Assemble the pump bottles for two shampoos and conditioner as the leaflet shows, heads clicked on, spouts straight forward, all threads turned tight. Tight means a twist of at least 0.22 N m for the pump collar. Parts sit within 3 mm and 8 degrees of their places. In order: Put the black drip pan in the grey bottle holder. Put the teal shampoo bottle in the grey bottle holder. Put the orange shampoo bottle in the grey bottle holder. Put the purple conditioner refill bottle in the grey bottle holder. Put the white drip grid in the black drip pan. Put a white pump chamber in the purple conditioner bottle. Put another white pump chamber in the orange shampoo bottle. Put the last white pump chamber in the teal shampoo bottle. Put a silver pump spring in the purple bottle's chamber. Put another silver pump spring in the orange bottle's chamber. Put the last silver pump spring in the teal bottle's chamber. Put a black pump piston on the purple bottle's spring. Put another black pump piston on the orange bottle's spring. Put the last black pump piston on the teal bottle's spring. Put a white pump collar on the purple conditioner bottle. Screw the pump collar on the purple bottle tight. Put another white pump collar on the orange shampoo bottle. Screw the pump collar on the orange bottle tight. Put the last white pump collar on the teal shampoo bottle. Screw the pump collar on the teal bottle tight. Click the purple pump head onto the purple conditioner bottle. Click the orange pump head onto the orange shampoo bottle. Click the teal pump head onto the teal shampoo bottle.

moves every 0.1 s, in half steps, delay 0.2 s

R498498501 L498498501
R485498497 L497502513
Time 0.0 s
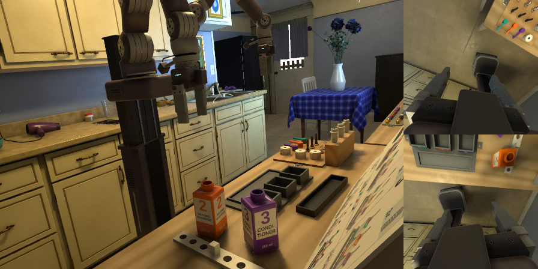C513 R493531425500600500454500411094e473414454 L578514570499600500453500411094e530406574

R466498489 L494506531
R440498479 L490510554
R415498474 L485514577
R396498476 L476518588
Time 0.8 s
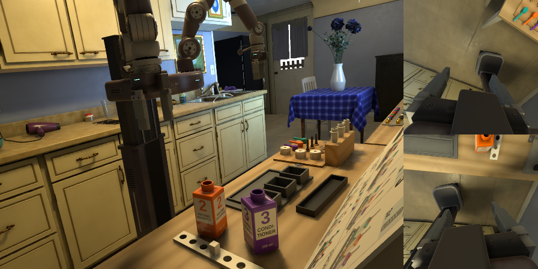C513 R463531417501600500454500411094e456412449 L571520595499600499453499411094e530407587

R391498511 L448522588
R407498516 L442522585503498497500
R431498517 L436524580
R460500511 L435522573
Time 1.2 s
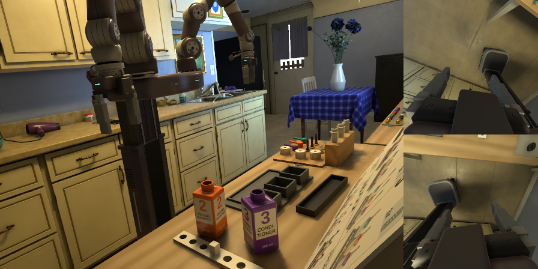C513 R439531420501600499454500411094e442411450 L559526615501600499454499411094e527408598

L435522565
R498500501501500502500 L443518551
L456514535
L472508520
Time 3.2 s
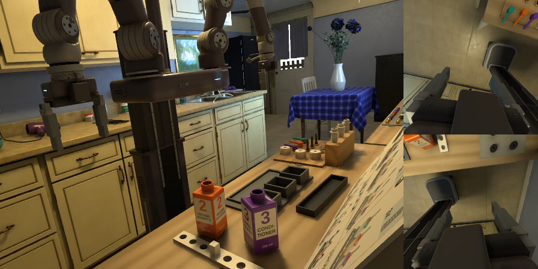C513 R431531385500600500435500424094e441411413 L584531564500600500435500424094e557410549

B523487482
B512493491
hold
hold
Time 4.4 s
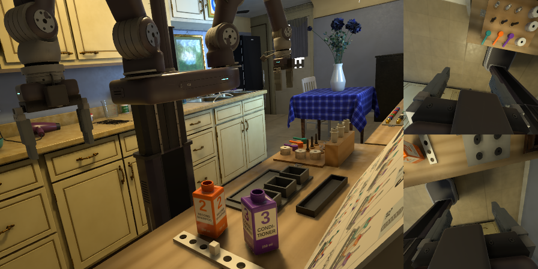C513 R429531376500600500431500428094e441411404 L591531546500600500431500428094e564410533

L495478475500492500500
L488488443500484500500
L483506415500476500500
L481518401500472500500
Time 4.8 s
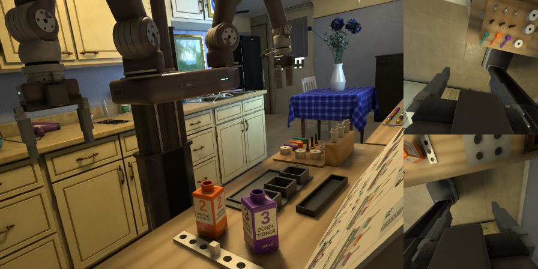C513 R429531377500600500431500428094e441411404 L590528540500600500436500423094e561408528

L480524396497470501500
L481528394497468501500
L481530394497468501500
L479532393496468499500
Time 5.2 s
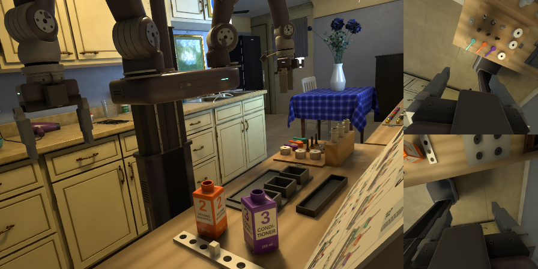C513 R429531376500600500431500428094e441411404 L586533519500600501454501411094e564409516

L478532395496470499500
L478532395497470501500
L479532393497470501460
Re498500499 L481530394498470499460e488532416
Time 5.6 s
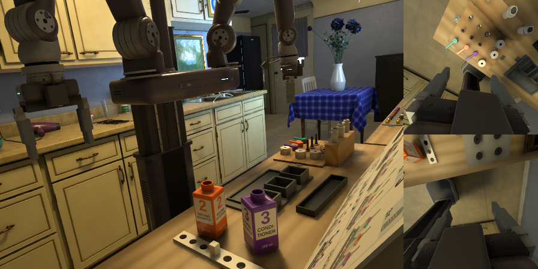C513 R429531376500600500431500428094e441411404 L581541493500600500479500402094e569414499

L483528395500468500462e477532421
L481528394498468499500e480534420
Re498500499 L475534395497470501500e484538418
L478536395497470501500
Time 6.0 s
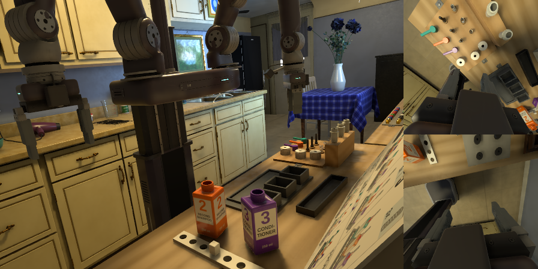C513 R429531376500600500431500428094e441411404 L576548471500600501502501400051e567421481

L478536395497468501500
L478536395497468501500
L478534395497470501500
L479536398497470501500
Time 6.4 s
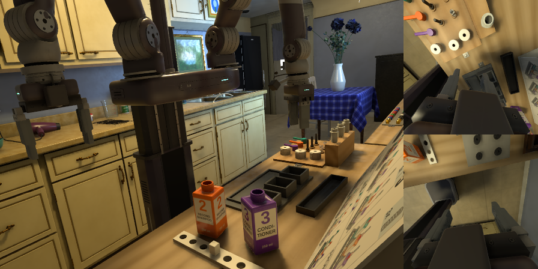C513 R429531376500600500431500428094e441411403 L572556449500600501525501403051e562430465

L479536398496470499500
L479538398496470499500
L480538399496470502500
L479540400496470502500
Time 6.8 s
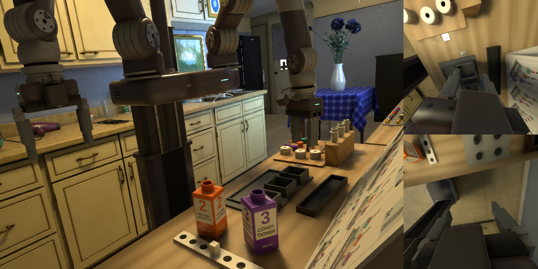C513 R429531376500600500431500428094e441411403 L568563429501600501544501410051e556441452

L479542400497470501500
L480544406497472501500
L483546415497474501500
L489544442497482501500
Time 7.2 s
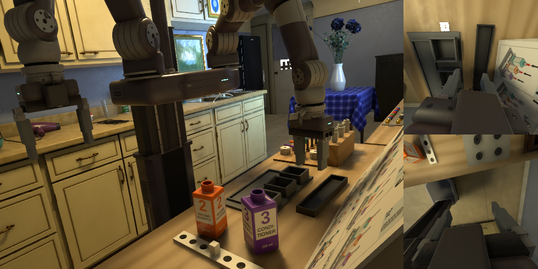C513 R429531376500600500431500428094e441411404 L564573408500600501562501422051e551456442

L494536469497490501500
L498520489
hold
hold
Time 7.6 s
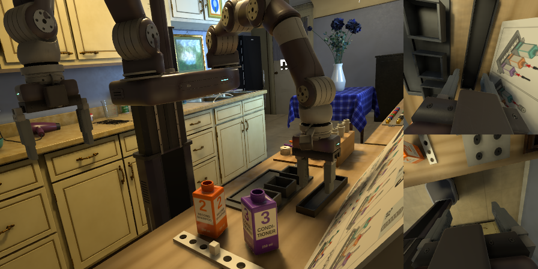C513 R429531376500600500431500428094e441411404 L563580399499600501569501428051e549467439

L501500503498500499500
hold
hold
hold
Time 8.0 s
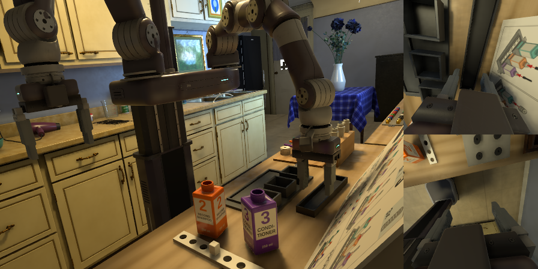C513 R429531376500600500431500428094e441411404 L563581399500600500569500428051e549467439

hold
L499496504
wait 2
L501498503
hold
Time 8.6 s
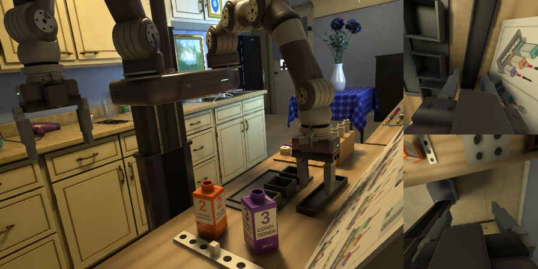C513 R429531376500600500431500428094e441411404 L563580399500600500569500428051e549466439

hold
L507504505
L513510506
L509516504
L503516502
L501510503
hold
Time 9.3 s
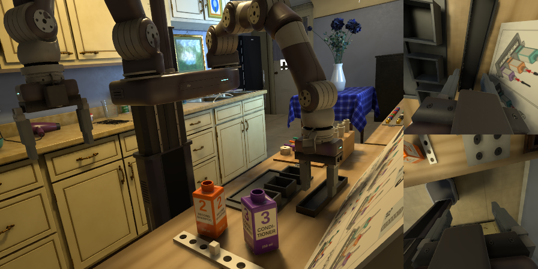C513 R429531376500600500431500428094e441411404 L564584400500600500569500428051e550470439

hold
L499498504500500500487
hold
hold
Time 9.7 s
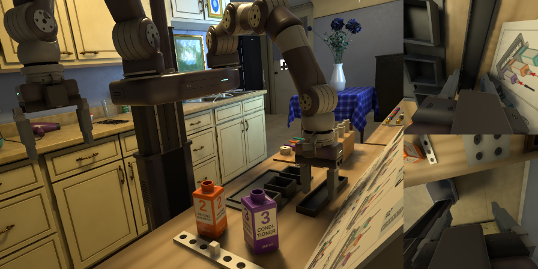C513 R429531376500600500431500428094e441411404 L564584400500600500569500428051e551470439

hold
hold
L499498502
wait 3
L501498503498500499513
hold
hold
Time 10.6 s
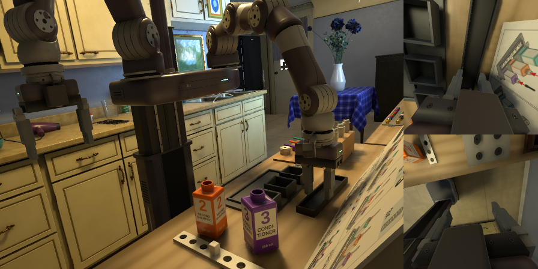C513 R429531376500600500431500428094e441411404 L564584400500600500569500428038e550470439

hold
L497492501
L494478498
L491476499
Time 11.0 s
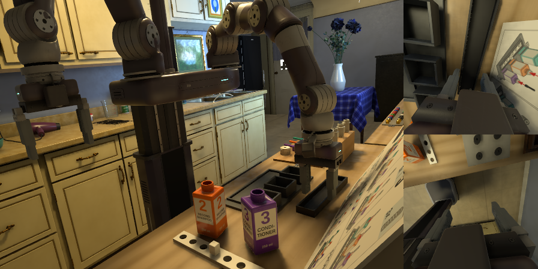C513 R429531376500600500431500428094e441411404 L564583400500600500569500428051e550469439

L490486498
L491496499
hold
hold
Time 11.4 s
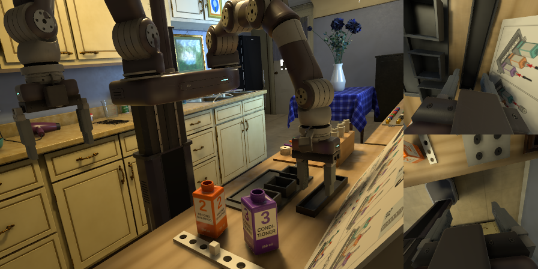C513 R429531376500600500431500428094e441411404 L562581399500600500569499428051e549467439

hold
L507504507499502502500
L514512512
L512520511
L505524506
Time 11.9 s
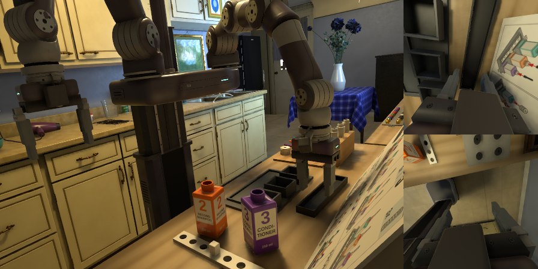C513 R429531376500600500431500428094e441411404 L563581399500600499569500427051e550468439

L501516503
L499504502500500500500
hold
L499498502500500500487
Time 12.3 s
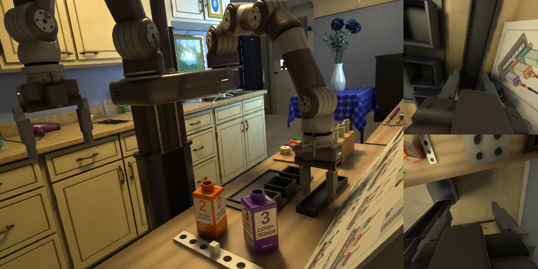C513 R429531376500600500431500428094e441411404 L564586400500600500569500427051e551471439

hold
L501498503
hold
L501498503500500500494
hold
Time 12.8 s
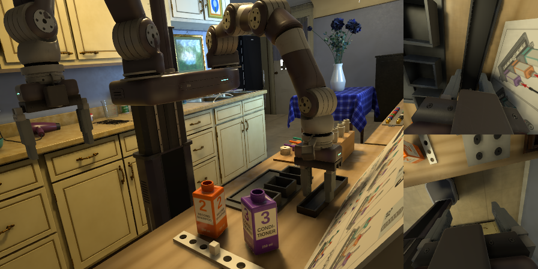C513 R429531376500600500431500428094e441411404 L564586400499600500569500427043e551471439

hold
L498480503
L497460505
L484444513
L467436523500498500500
L446442536
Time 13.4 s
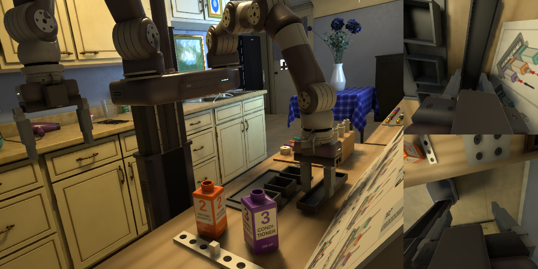C513 R429531376500600500431500428094e440411404 L564580400500600499569500427043e550464440

L431462547502498501500
L420482552502496501500
L417496552
L417502552502496501500
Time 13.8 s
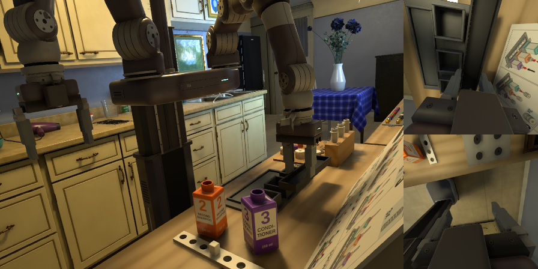C513 R429531376500600500431500428094e441411404 L551570408500600499570499429043e541450442

L417508552
L424520550502498501500
L437532542502498501500
L462536527
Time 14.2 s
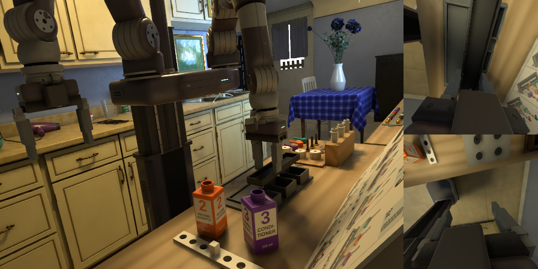C513 R429531376500600500431500428094e441411404 L534571418500600499572499430043e530448442

L485534511
L497520505
hold
hold
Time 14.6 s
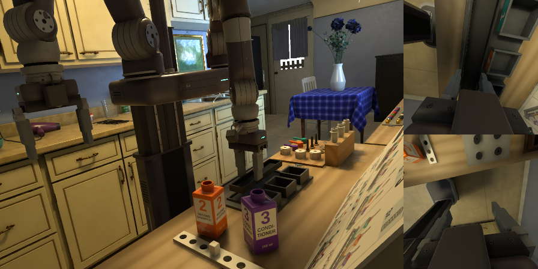C513 R429531376500600500431500428094e441411404 L527579423500600500572500431043e526453441

hold
L501502503
L501506503499498502500
L503508502
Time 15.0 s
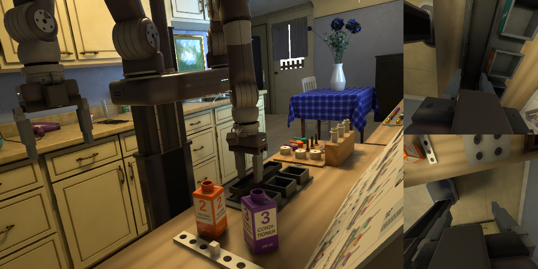C513 R429531376500600500431500428094e441411404 L527579423500600500572500431043e526454440

L505508503
L504510505
L502510504
L502510504
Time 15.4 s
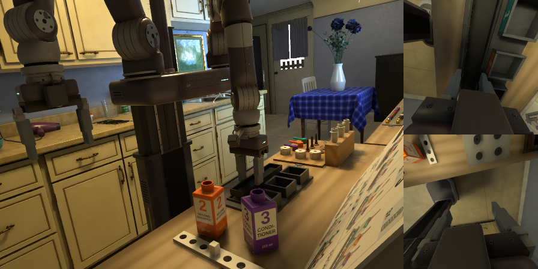C513 R429531376500600500431500428094e441411404 L527581423499600500573501431043e527456440

L501510503
L499510502
L501498503
hold
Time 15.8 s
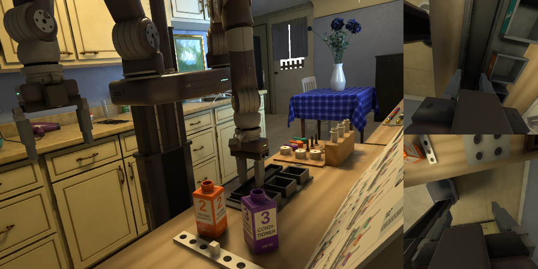C513 R429531376500600500431500428094e441411403 L528583423499600500573501431043e527457440

hold
hold
hold
hold
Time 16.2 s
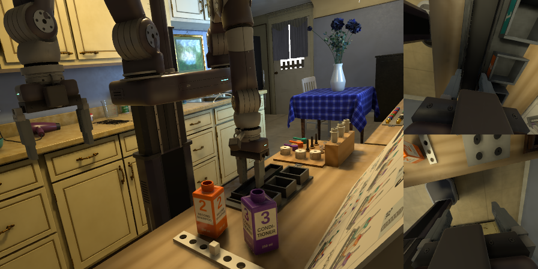C513 R429531376500600500431500428094e441411404 L528583424499600500573501431043e528457440

L500492500
L500486500
L501488503500498500500
hold
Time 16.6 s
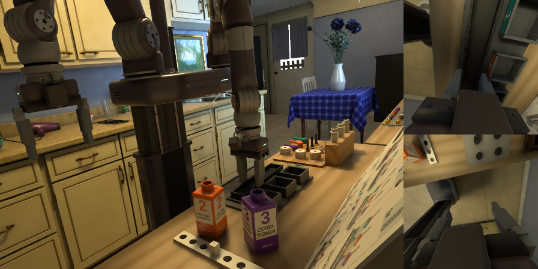C513 R429531376500600500431500428094e441411404 L528581423499600500573500431043e528456440

hold
hold
L501502503
L499506504500502500500
L501508506
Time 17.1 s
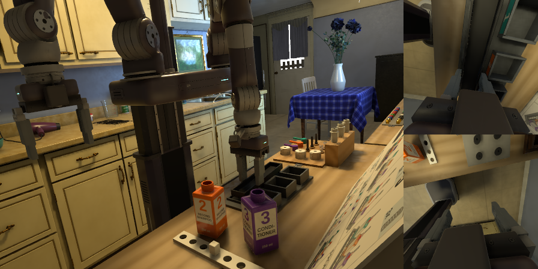C513 R429531376500600500431500428094e441411404 L528581423499600500573501432043e528455440

L502508504
L501510503
L499510502
L501498503
